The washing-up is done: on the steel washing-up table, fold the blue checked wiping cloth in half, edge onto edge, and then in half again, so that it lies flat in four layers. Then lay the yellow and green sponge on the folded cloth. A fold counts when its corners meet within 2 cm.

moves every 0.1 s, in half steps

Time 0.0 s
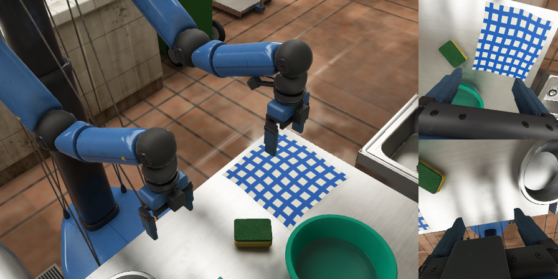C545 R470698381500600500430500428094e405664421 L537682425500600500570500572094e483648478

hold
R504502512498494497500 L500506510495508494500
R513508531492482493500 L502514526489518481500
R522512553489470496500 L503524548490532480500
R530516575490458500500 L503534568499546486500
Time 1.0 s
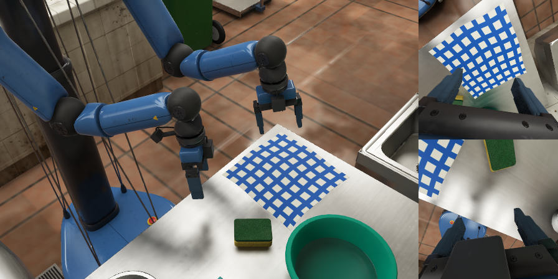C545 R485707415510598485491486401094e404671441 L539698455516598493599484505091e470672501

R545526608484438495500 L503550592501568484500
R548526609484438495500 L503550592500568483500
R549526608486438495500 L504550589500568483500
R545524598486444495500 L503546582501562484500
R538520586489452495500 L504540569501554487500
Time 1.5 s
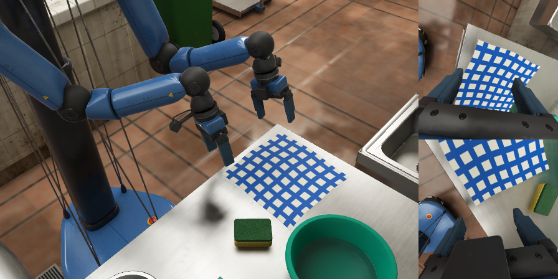C545 R499715447526595480550470419091e405671454 L540713482523595478576469443091e457682519

R529514566492464496500 L502532553500542490500
R520510545493476498500 L502522536500528493500
R511506524496486498500 L500512520502516496500
hold
R500500500 L500500500500500500500
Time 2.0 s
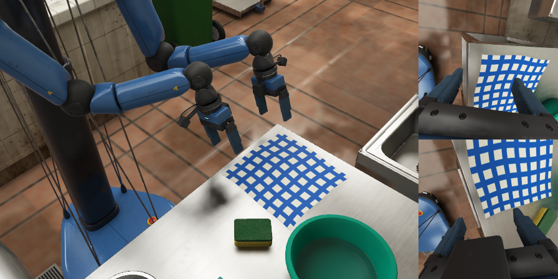C545 R503717456531593481562465429091e406670459 L541718489522594475562466429091e453684524

hold
hold
R500504500 L500504500
R500516500e500518500 L500516500e500518500
R498532501e500536500 L497532500e500536500
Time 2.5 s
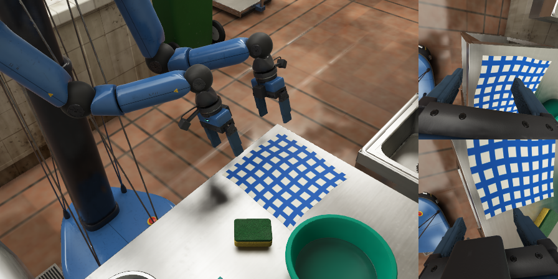C545 R503720456530593481562465429091e406672459 L541721489522594474562466429091e453685524

R500544500e500544500 L499544498e498544501
R502552499e500542500 L500552500e497542500
R500548500e500540500 L500548500e498540501
R498538501e500540500 L500538500e500540500
R498536501500498500500e500540500 L500534500e500540500
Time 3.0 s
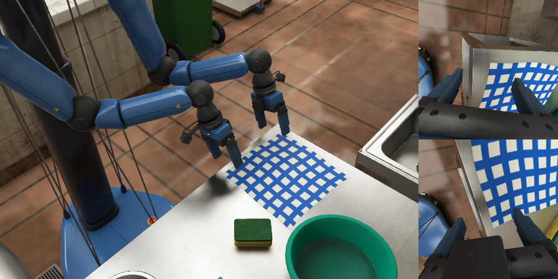C545 R503733456530593481562465429091e406683459 L541734489522594474562466429091e453697524

R500534500e502540499 L498532501e500540500
R499522498e502536499 L500522500e502536499
R500508500 L500510500
hold
hold
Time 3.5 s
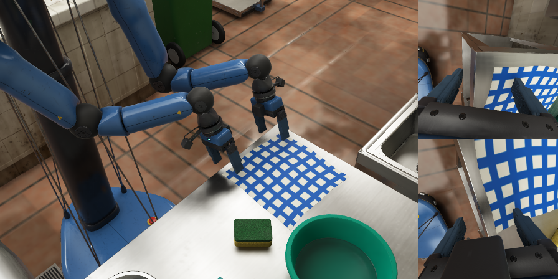C545 R503737456531593481562465430091e406690459 L541738489522594474562466429091e453704524

hold
hold
hold
R497504500 L496504498
R496506501 L493506498
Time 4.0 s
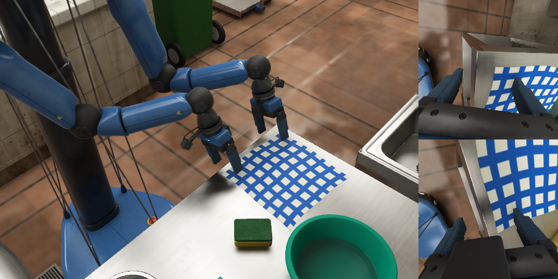C545 R503738456530593481562466430091e406690459 L540738488522594474562466429091e453704524

R496508501 L492508496
R496508501500498500500 L492508496500498500500
R497508500 L492508499
R498508501 L494508499
R498510501 L497510500
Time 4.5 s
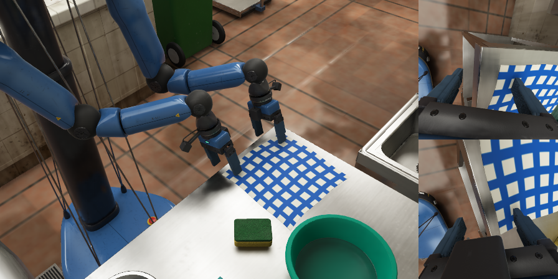C545 R502740456531593482563466430091e405691458 L538741488523594475563466430091e451704524

R500510500 L500510500
R500510500 L500510500
R498498501 L500500500
R500498500 L500498500
hold
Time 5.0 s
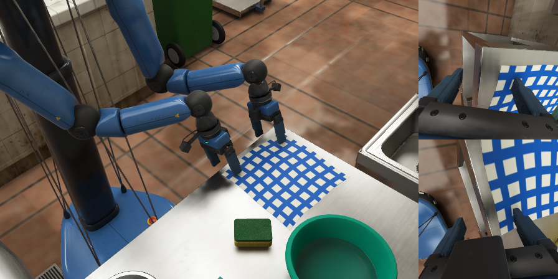C545 R502741456531593481563465430091e405691459 L538741488523594474563466430091e450704524

hold
L498500501
hold
hold
R500504500 L500504500
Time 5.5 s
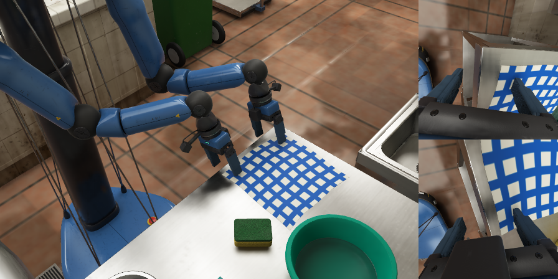C545 R502741456531593481563465430091e405691459 L538741488523594474563466430091e450704524

R497506502 L497506502
R490506507500498500500 L490506510500498500500
R486506511501496502500 L481506519501496502500
R482504516501494502500 L473506525501494502500
R479504518501494502500 L470506527501494502500
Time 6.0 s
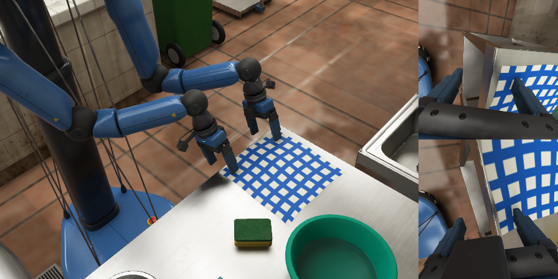C545 R499741459532593482565465433091e402693459 L534741492525594474565465432092e446705526

R477506519501494502500 L470506527501494502500
R480504520 L472506526501494502500
R482504516501496502500 L475504523502496503500
R487506512 L481504519502496503500
hold
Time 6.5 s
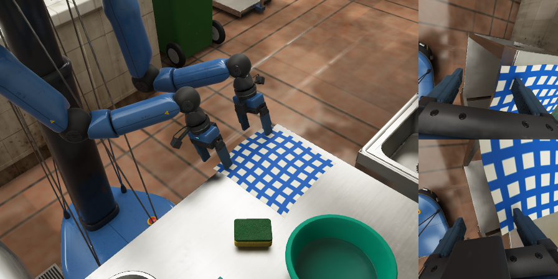C545 R495741463533593483567464435091e398695460 L528741497525594475567465435092e438707528

R497504502 L497506502
hold
hold
R504504495497496492491 L505504496490500490491
R512504489494494482480 L510504490478500477480
R518502484491492474500 L515500484468498466500
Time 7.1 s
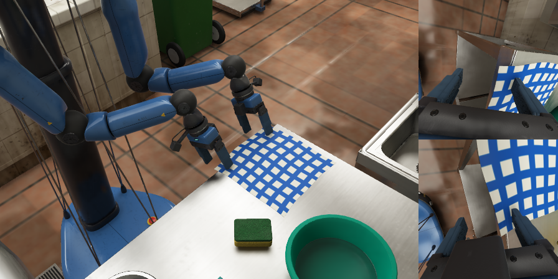C545 R497741461542589481565456438079e395697460 L530742496536586465563450440091e433707529

R520498480489490471475 L519496481463498460470
R519496481489490471500 L519494481463500460500
R519490481490492473489 L517488483466498463480
R515474487494496482500 L513474491477498475500
R508466494498498491460 L506466495490498490460
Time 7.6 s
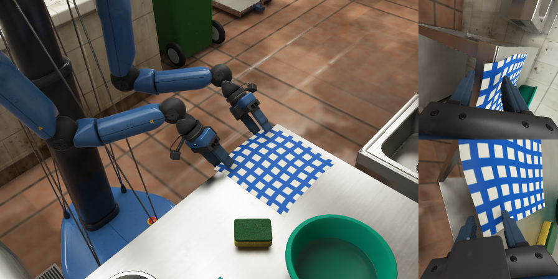C545 R502737457562575478557437447043e387701458 L534737492559559445543419460043e420707531

R503476498499498496460 L503476498498500497460
R500492500500500500464 L499492498499500498465
L500498500500500500500
hold
L500500500
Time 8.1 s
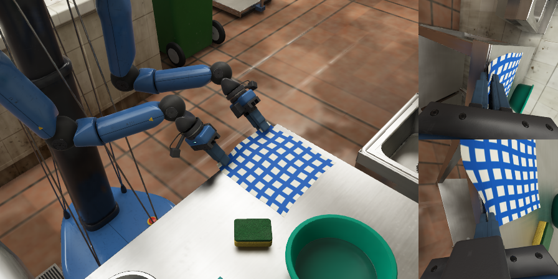C545 R502735457562575478557437447002e387701458 L534736492559558445543419460009e420707531

hold
R499502498500500500500
hold
hold
R500498500 L500500500
R498484501502500503500 L498484501504500505500
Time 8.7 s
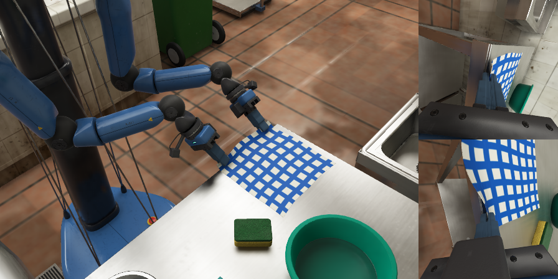C545 R502735457562575477557437448002e387701458 L534735492559558445543419460002e420706531

R496466505508500507500 L495466504510500510500
R492448509510500510500 L493448508516500515500
R485436511512500513500 L490438510517500520500
R480436517513500515500 L485438516521500525500
R475444521515500517500 L479444523525500527500
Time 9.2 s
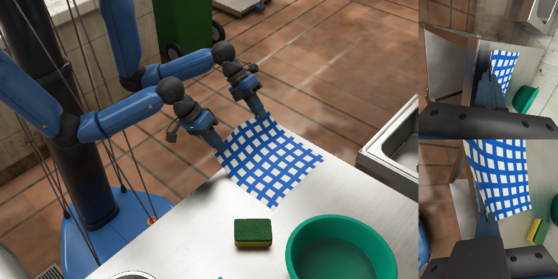C545 R499722459556581484562446443002e392699458 L532723494551572452553430451002e429707530

R477462519515500517500 L479462523522500523500
R480482517511500514500 L483482517517500520500
R489494508 L492492509
R497498502
L501500502503500500500
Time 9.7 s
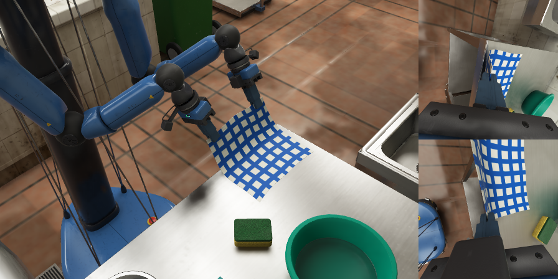C545 R495715463547588492567459438002e395697458 L528716498538585464563447443002e437707529

hold
L500500500
L500500500500500500500
R497500500
hold
hold
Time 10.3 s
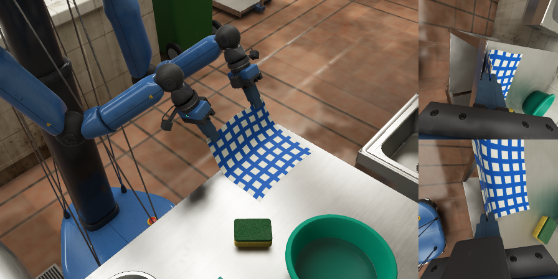C545 R494715463547588492567458438002e395697458 L528716498538585464563448442002e438707529

R512490486502502503500 L513490488505502504500
R529482471506502505500 L527482473508502507500
R540482460509502508500 L540482460510502510500
R547486453508502511500 L550486453512502513500
R549494452508502511500 L550494450513502515500
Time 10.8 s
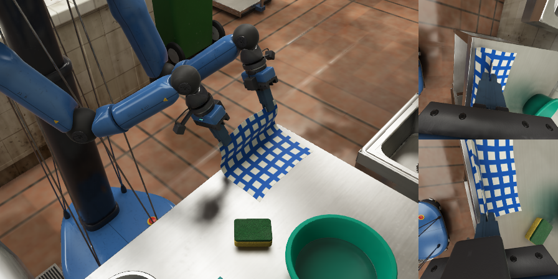C545 R504711454541591497568467435002e405691455 L538712488529591471566459437002e454703524

R548502450509502508500 L549504452512502513500
R546512451509502508500 L546512454514500512500
R546520454509500508500 L544518455514500512500
R542530456510500510500 L542528456514500512500
R540540460510500510500 L540538460512500513500
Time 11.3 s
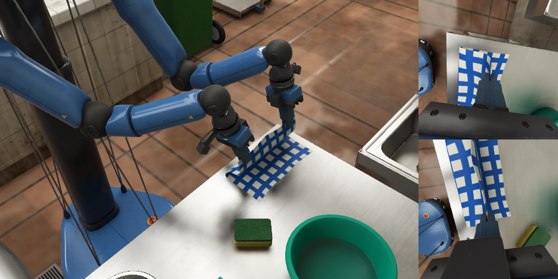C545 R517717441532595505570480432002e419679447 L550718475517597484570477432002e472695513

R534546465509500508500 L535546467511500512500
R527548473508500507500 L529548471510500510500
R520548480506500505500 L520546480508500507500
R514544485 L514542485505500504500
R507538490 L507538490
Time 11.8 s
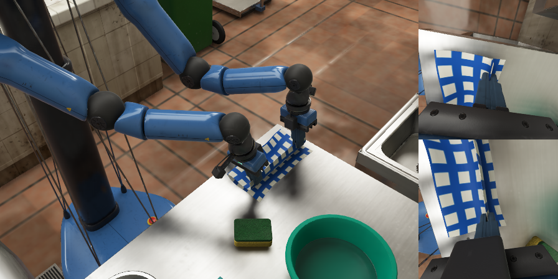C545 R523730434527596510571487431002e428667441 L557731469509599491571487431002e480688507

R504532495500500500512 L505530494502500499512
R503518498 L502518499
R502504499 L500506500500500500500
hold
hold
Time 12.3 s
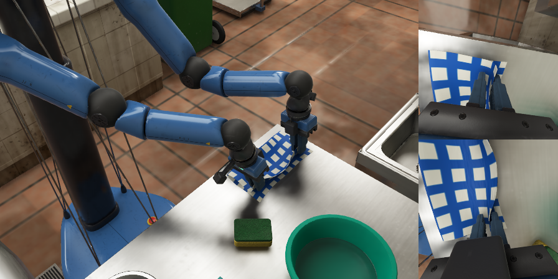C545 R524734434527596510571488431014e430664440 L557735468509599491571487431014e480688507

hold
R500498500500500500521 L500498500500500500521
R507496492 L505494494
R515490487500500500522 L513488488500500500522
R515482487 L515482487
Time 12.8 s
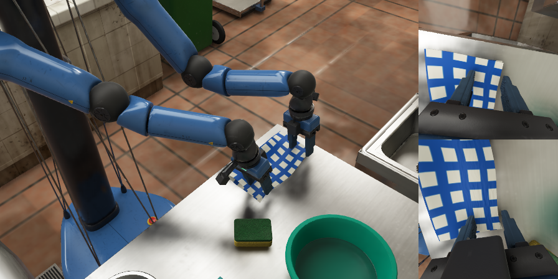C545 R526732432527596510571488431050e433659439 L559733467509599491571487431050e482686505

R511478487500500500503 L513478488
R495478486499500498500 L501482492500494500500
R478480487498500497500 L492488496500488500500
R468482486498500497500 L488490497501486502500
R465480486498498494504 L488488497500482503500
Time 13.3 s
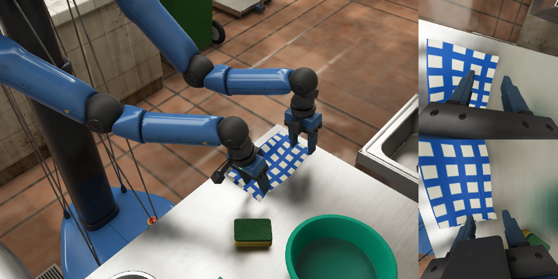C545 R522726428529595509571485431056e428667438 L559729465509599492577488437050e483684504

R452480486497498492500 L484486495500476503500
R439478485496498491500 L480486493500470503500
R430480492496498488505 L477482492500464503503
R417488509495498484500 L471482491501456504500
R408496523493496480504 L466484490501448504509
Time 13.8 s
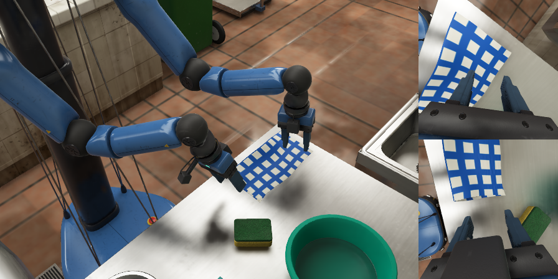C545 R503722427541591506570473434065e407689440 L553725462508600495594491469057e480686503

R400502533491496477500 L465492489501442504500
R396506541491496474504 L465502489500436507507
R404508541492496479500 L463508490500434507500
R418506538494496482500 L465510489502434506507
R439504528495498486500 L466510488500434507500
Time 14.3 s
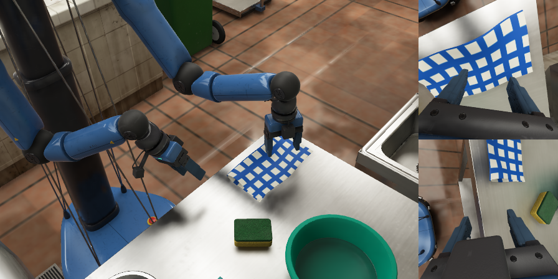C545 R477723437558581501565454439069e373705449 L542726459504600500595496529073e476689501

R459504518496498491500 L467510489500436507505
R480504510498498494500 L468510491501444504500
L474508492501452504500
L482506493501462504500
L486504495500476503500
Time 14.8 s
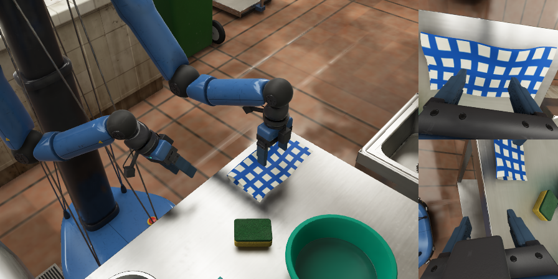C545 R473723439561579500563451440069e364706451 L535728457500600501572499569078e472690500

L492502499498488501500
L497500500500496500503
hold
hold
hold
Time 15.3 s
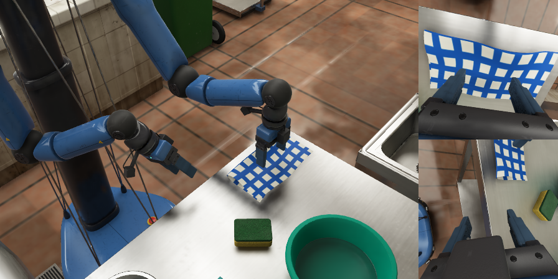C545 R474723439561579500563451440069e364706451 L535728457499600501570500571081e472691500

hold
hold
L500516500498500501500
L501534502
L502542503499498498500
L501538502499500498500
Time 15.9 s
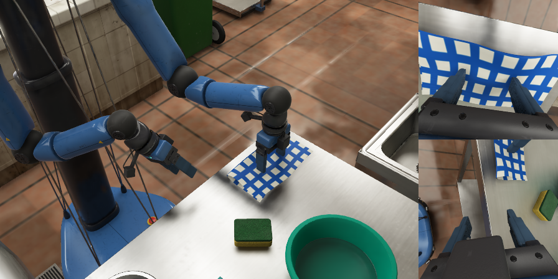C545 R474723439561579500563451440069e364706451 L535735457499600500570500572081e471691501

L498522497499514498500
L492504493499528498500
L486504488498538501497
R500500500 L485504483500546503496
L485504483501550502508
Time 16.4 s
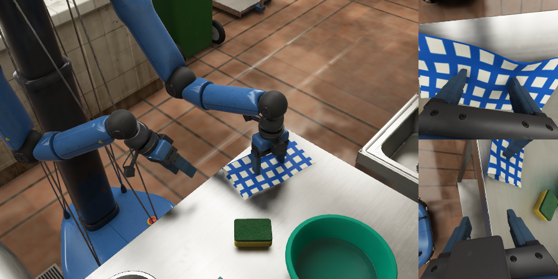C545 R473723439561579500563451440069e364706451 L533737454500600500589500546077e469692501

L485504483500552500503
L484504485500552500500
L484504485500552500500
L484504485500552503500
L484504485501552502500
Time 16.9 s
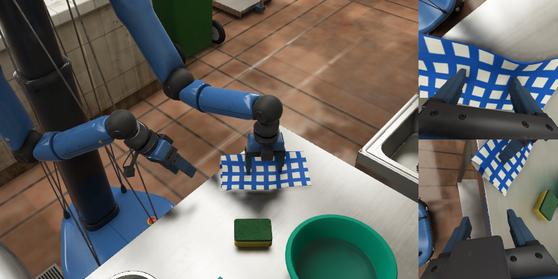C545 R473723439561579500563451440069e364706451 L529737450500600499600500504080e468692499

L484504485500552500500
L484504485500552500500
L485504486500552500500
L485504486500552500500
L485504486500550500500
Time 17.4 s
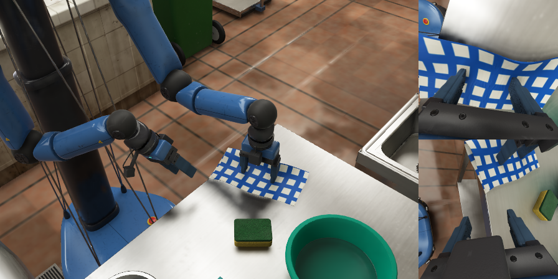C545 R473723439561579500563451440069e364706451 L525737446500600499588500452080e466693498

L485504486500546500500
L489504488500538500500
L491500494499528498500
L488478504493516490500
R501500502 L483454517485506483497
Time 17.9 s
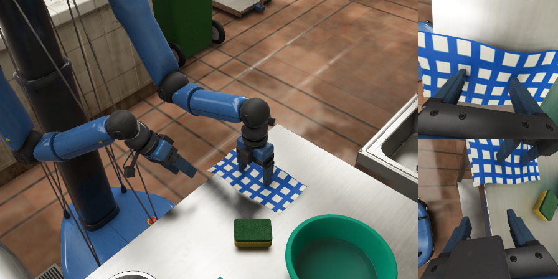C545 R474724439561579500563451440069e364706451 L522734445504600495572494431080e463694499

R511506514498500497500 L474452546476500478500
R523514528495500496500 L466462575473500473495
R538524544492500493500 L459474592469500471500
R553532558490500490500 L455486598467500469495
R558536562489500488500 L459510582469500468500
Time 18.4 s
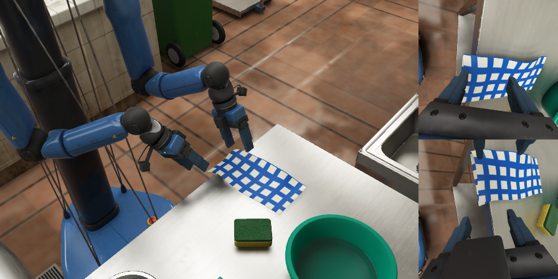C545 R482729448565576496561445443069e367706453 L513726464528592471566460437071e438706524

R554534557491500487500 L464536556469500468500
R542528544493500490500 L472542533475500473500
R530518530495500494500 L481532519484500482500
R515510517 L492518509491500492500
hold
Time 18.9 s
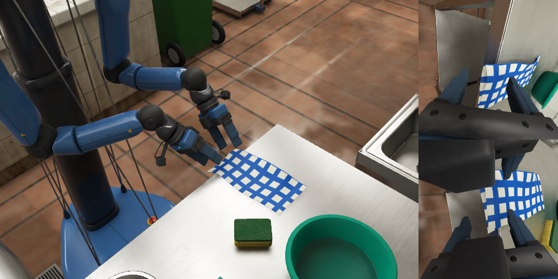C545 R492735459571570491556437447069e372705455 L506734473545576454555436447071e412705540

hold
R502500499 L500502500
hold
L500500500500500500496
R504502495492500493500 L507502492492500493500
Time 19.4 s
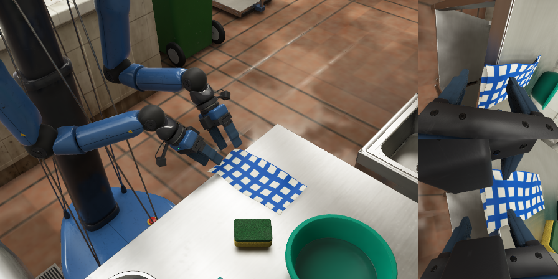C545 R493735459571570491556436447069e372705455 L507735473546576453555435448071e412705540

R511504487484500485495 L514506485485500483493
R517508483480500480500 L519510481480500480500
R519508481478500477493 L522510479478500477500
R513498488484500482500 L517500485484498482500
R506484495493500490460 L508486491491498492460
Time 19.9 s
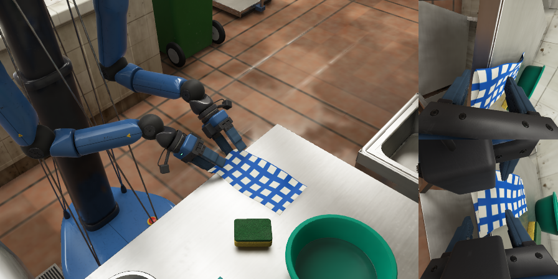C545 R496737455581555481544420458062e369706455 L511736468557559443543420459064e409704542

R503484498496500495460 L504486495495500496460
R500494497499500498460 L502494499499500498460
R499498498500500500466 L498500501500500500464
hold
hold
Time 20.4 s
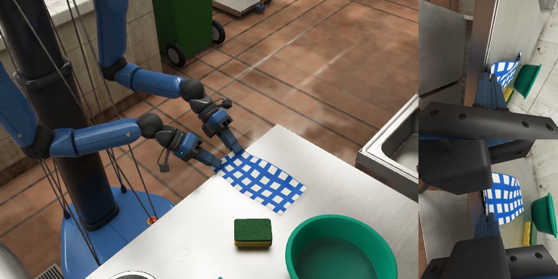C545 R497735454583553480542419460003e369706455 L511735468558557442542418461003e408704542

L500498500
R498488501504500505500 L500486500505500504500
R500470503507500510500 L500468503509500508500
R498452504512500513500 L498450504512500513500
R494440505517500520500 L496438505517500520500
